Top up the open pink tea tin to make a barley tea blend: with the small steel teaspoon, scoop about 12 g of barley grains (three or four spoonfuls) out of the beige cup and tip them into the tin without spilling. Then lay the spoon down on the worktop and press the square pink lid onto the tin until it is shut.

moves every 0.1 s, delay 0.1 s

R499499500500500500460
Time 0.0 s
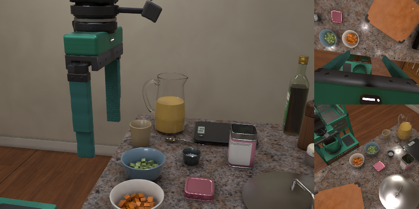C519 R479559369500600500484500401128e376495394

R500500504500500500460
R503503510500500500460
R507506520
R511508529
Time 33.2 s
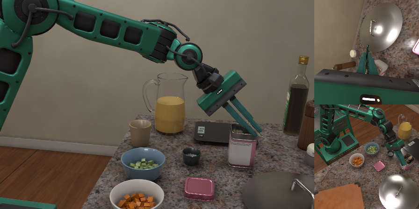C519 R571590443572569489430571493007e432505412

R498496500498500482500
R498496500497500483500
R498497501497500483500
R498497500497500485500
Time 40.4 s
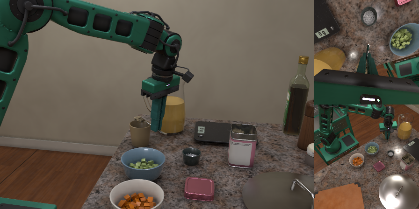C519 R501605478490599509436500423007e429504411

hold
hold
hold
hold
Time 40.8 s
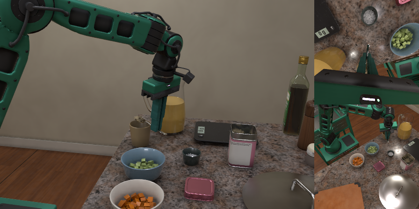C519 R501605479489599509436500423007e430504410

R502497498500501500500
R507495496499503500500
R512493493499505499500
R516491490500506499500
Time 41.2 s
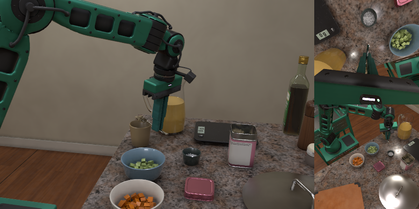C519 R503604478489599509434500424007e430504410

R521488487500507499500
R526486485499509500500
R529485483499511500500
R532486481499512499500
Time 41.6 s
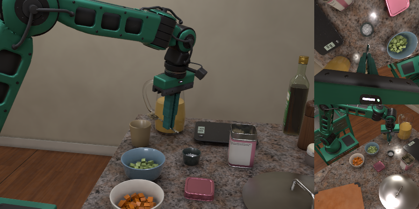C519 R513600472491599509426500432007e433505409

R534488480499513499500
R535490480499513499500
R537492480499514499500
R536492481499514499500
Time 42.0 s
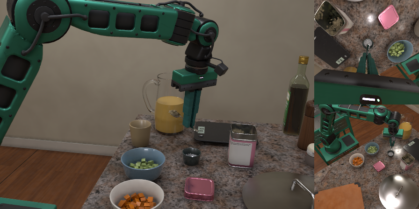C519 R530594463494599510413499450007e443510408

R536494480499514499500
R536495480498514499500
R536497481498513499500
R537498481498514498500
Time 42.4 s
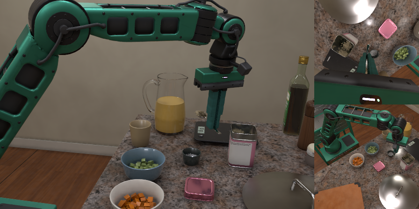C519 R544592455496600509406499467007e450514409

R535499482497514498500
R531499485497512499500
R525500488497510500500
R520500489498508499500
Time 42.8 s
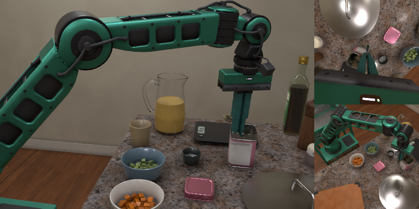C519 R562592446499600505401499489007e463526413

R514500493499506499500
R509499495499504499500
R504499497
hold
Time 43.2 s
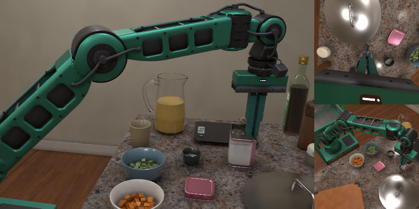C519 R568592444500600504400500497007e467530414

hold
hold
R498499500500501500500
hold
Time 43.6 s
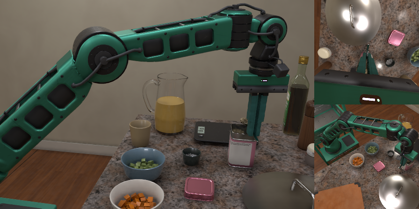C519 R568592443500600503400500497007e467530415

R498499500500500500500
R498499500500500498500
R499499500499500495500
R500498500498500490500
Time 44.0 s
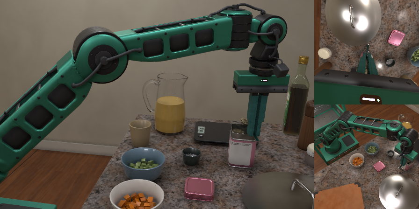C519 R568592443502600503400502498007e465528415

R502499500497500487500
R501497500496500484500
R501498500495500483500
R501496500496501482500e476485510
